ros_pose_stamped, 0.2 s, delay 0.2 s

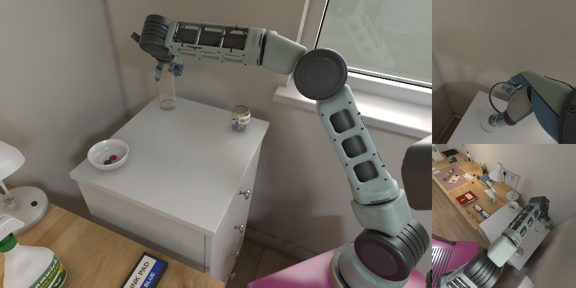R 947 330 1015, 26 22 -94, 62 -79 -1, 57, tips 13 5 105, 18 74 106, 3 75 105, -11 70 102, -23 71 92. Camera 86 501 1465, 69 -30 -66, -37 -93 4
pose: {position: {x: 0.9468, y: 0.3299, z: 1.0153}, orientation: {x: -0.931, y: -0.320, z: -0.162, w: 0.061}}
gripper: {position: 0.0566}
thumb: {thumb_x: 0.0125, thumb_y: 0.0054, thumb_z: 0.1046}
index: {index_x: 0.0176, index_y: 0.0740, index_z: 0.1056}
middle: {middle_x: 0.0030, middle_y: 0.0752, middle_z: 0.1050}
ring: {ring_x: -0.0110, ring_y: 0.0704, ring_z: 0.1022}
little: {little_x: -0.0234, little_y: 0.0714, little_z: 0.0920}

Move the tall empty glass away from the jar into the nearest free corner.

pose: {position: {x: 0.9464, y: 0.3301, z: 1.0075}, orientation: {x: -0.931, y: -0.320, z: -0.164, w: 0.061}}
gripper: {position: 0.0425}
thumb: {thumb_x: 0.0128, thumb_y: 0.0114, thumb_z: 0.1045}
index: {index_x: 0.0178, index_y: 0.0710, index_z: 0.1056}
middle: {middle_x: 0.0029, middle_y: 0.0733, middle_z: 0.1051}
ring: {ring_x: -0.0099, ring_y: 0.0695, ring_z: 0.1022}
little: {little_x: -0.0233, little_y: 0.0714, little_z: 0.0920}
